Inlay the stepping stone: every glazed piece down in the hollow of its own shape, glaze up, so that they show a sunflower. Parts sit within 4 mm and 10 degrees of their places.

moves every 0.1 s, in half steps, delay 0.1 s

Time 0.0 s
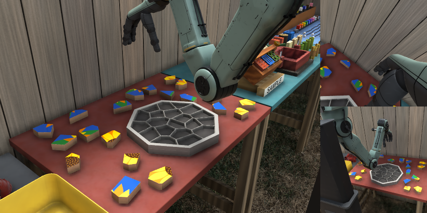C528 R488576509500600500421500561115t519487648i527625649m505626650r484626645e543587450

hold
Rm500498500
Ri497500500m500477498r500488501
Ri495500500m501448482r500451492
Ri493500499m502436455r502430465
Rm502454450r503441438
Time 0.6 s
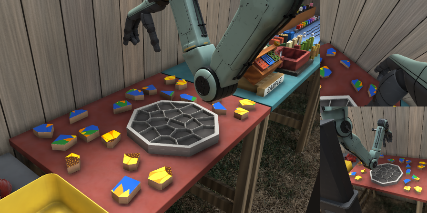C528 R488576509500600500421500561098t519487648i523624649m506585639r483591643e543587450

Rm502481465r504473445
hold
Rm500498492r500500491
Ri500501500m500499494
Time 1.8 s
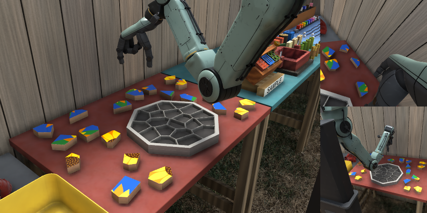C528 R480597516501600499405501531062t520500649i520609650m508553590r487548580e546588450

R466590531502458501500t500502500i499500500m500500499r499500500
R468582527502460501500m500500501r500500501
R469576526501462503500i500505499r500500501
R472570525501466503500m500500501
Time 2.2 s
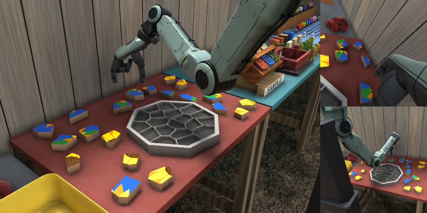C528 R473616522501600499400501499057t520504649i519608650m508553589r486548580e544585456

R477562521502470501500
R479556518502474501500
R479552518502476501500
R481548519502476501500
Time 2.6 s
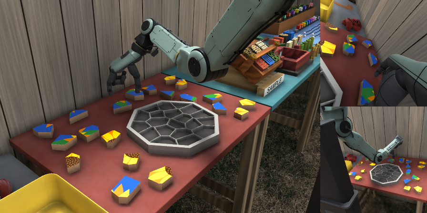C528 R467630527501600499403500477058t520503649i520609650m508553590r487548580e539578464

R482540517502478501500
R486528510502484501500
R495514504
R500504500
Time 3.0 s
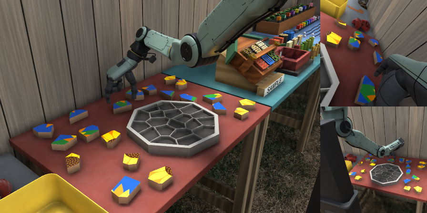C528 R464638530500600500407500463058t520503649i520609650m508553590r487548580e533570472

hold
R500500500500500500500
hold
hold
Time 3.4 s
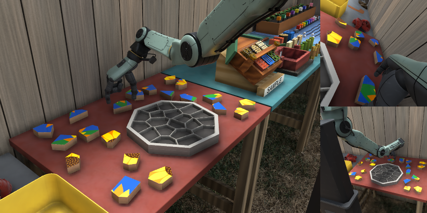C528 R464639530500600500407500463058t520503649i520609650m508553590r487548580e533569472

R500512500t500503500i500495500
R500522500t500505500i500494500
R500526500i500494500
R499524502t500504500i500494500
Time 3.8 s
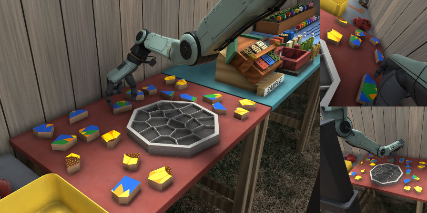C528 R464642530500600500407500463053t520506649i520604650m508553590r487548580e533568473

R499516502t500504500i500494500
Rt500504500i500494500
Rt500504500i500495500
Rt500504500i500500501
